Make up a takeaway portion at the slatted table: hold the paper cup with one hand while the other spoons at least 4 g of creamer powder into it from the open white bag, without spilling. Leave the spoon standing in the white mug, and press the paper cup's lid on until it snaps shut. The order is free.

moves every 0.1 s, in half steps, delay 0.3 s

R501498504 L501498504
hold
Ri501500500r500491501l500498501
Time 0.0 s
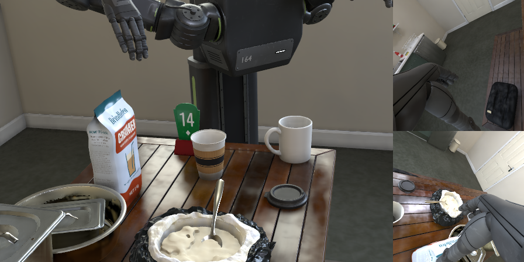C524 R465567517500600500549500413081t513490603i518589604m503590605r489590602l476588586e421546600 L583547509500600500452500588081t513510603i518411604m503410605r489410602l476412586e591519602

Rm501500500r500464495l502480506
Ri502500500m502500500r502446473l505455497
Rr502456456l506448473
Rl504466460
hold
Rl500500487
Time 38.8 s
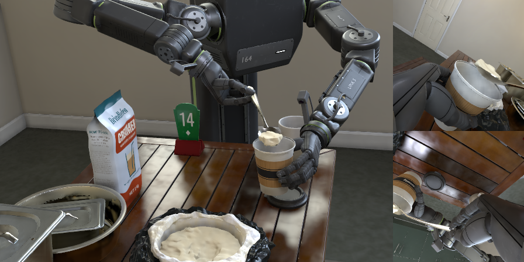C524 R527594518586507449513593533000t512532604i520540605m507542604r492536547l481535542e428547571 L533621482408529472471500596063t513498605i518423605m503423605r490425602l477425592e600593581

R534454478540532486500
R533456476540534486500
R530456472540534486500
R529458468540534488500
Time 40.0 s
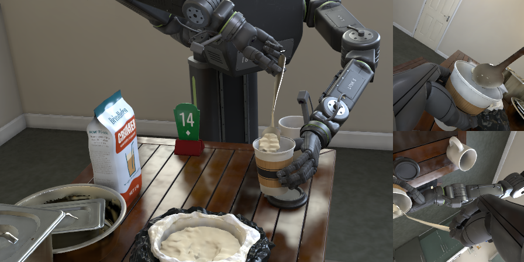C524 R539578502555536425553555565000t512532604i520540605m505542605r492536547l481535542e446530561 L533621482408529472471500596063t513498605i518423605m503423605r490425602l477425592e600593581

R505480453533528490500
R503484462527524492500
R502488473519516493500
R501492485513510495500
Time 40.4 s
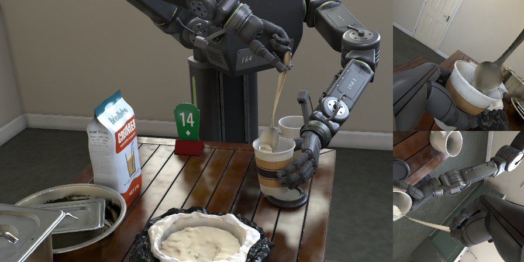C524 R539574494545549425567537565000t512532604i519540604m505542605r492536547l481535542e451528558 L533621482408529472471500596063t513498605i518423605m503423605r490425602l477425592e600593581

R501494494
hold
R500498502500502500500
Lt501491500i499506501
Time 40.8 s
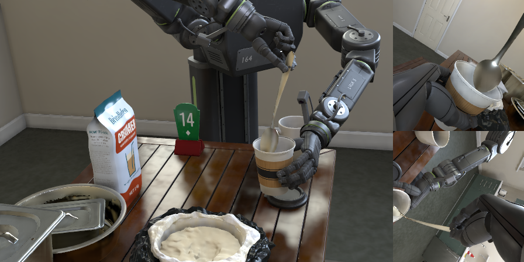C524 R540573489540556428573528562000t512532604i519540604m505542605r492536547l481535542e454528556 L533621482408529472471500596063t513498605i518423605m503423605r490425602l477425592e600593581

hold
hold
hold
hold
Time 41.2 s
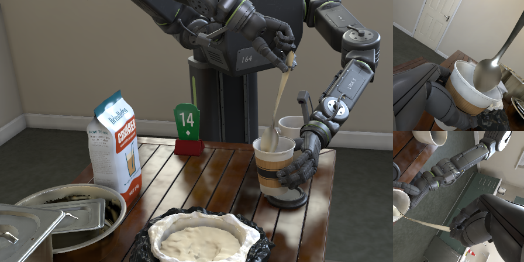C524 R539573489539556428574527561000t512532604i519540604m505542605r492536547l481535542e454527556 L533621482408529472471500596063t513498605i518422606m503423605r490425602l477425592e600593581

hold
hold
hold
hold
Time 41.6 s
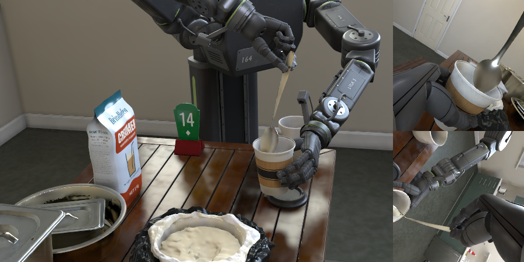C524 R539573489539556427574527561000t512532604i519540604m505542605r492536547l481535542e454527556 L533621482408529472471500596063t514498604i517422606m503423605r490426602l477425592e600593581

Rt507530483i494481489m499488492
hold
hold
Rm500489494
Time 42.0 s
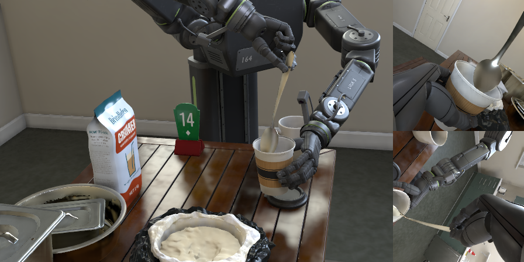C524 R539573489539556427574527561000t512532604i519540604m505542605r492536547l481535542e454527556 L533621482408529472471500596063t514498604i517422606m503423605r490426602l477425592e600593581

hold
hold
hold
hold
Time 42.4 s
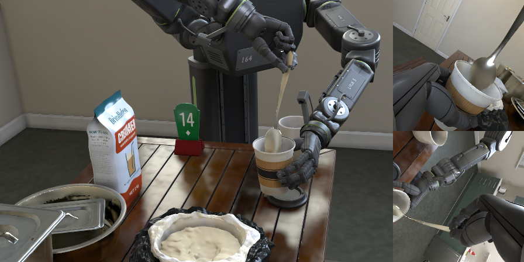C524 R539573489539556427574527561000t512532604i520540605m504542605r492536547l481535542e454527556 L533621482408529472471500596063t514498604i517422606m503423605r490426602l477425592e600593581

hold
hold
hold
hold
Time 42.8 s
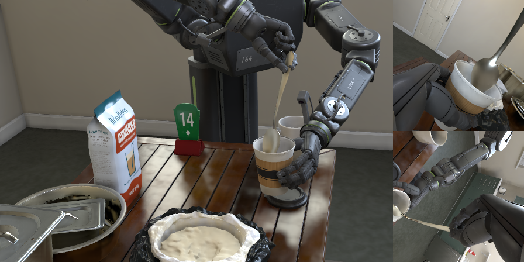C524 R539573489539556427574527561000t512532604i520541605m504542605r492536547l481535542e454527556 L533621482408529472471500596063t514498604i517422606m503423605r490426602l477425592e600593581

hold
hold
hold
Lt500491500i501506500r499502501
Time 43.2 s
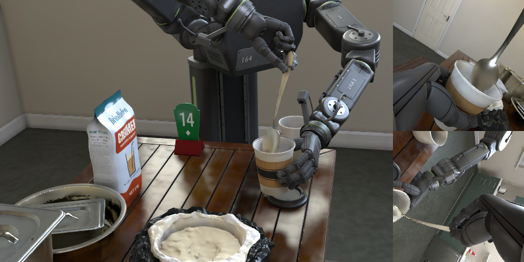C524 R539573489539556427574527561000t512532604i520541605m504542605r492536547l481535542e454527556 L533621482408529472471500596063t514498604i517422606m503423605r490426602l477425592e600593581

hold
hold
Lm499501500r500501500
hold
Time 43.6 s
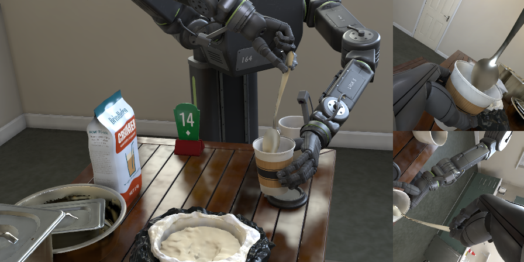C524 R539573489539556427574527561000t512532604i520541605m504542605r492536547l481535542e454527556 L533621482408529472471500596063t513498604i518422606m503423605r490426602l477425592e600593581

hold
hold
hold
Rt506530484i494481489m500488493
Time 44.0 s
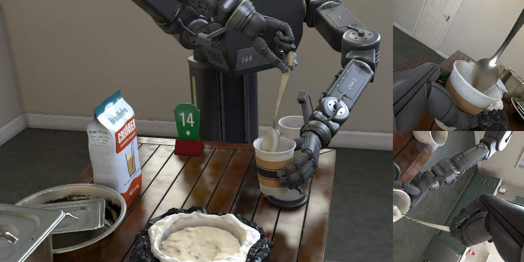C524 R539573489539556427574527561000t512532604i520541605m504542605r492536547l481535542e454527556 L533621482408529472471500596063t513498604i518422605m503423605r489425603l477425592e600593581

hold
hold
hold
Lt499491501i499506501m501500500
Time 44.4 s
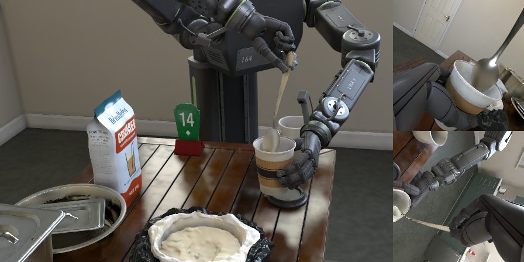C524 R539573489539556427574527561000t512532604i520541605m504542605r492536547l481535542e454527556 L533621482408529472471500596063t513498604i518422605m502423605r489425603l477425592e600593581

hold
hold
hold
hold
